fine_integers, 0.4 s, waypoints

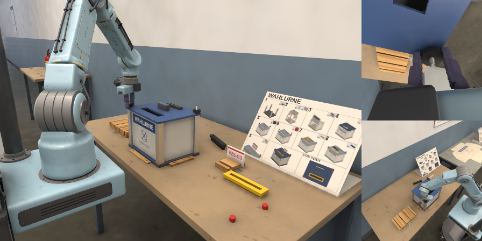R 420 312 1007, -1 0 -100, -87 -49 1, 30. Camera -97 -738 1297, 58 76 -31, 80 -60 1
41971,31164,100709,27060,-15873,-72,2993

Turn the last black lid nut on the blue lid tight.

41989,29748,100801,16891,-26469,-101,9
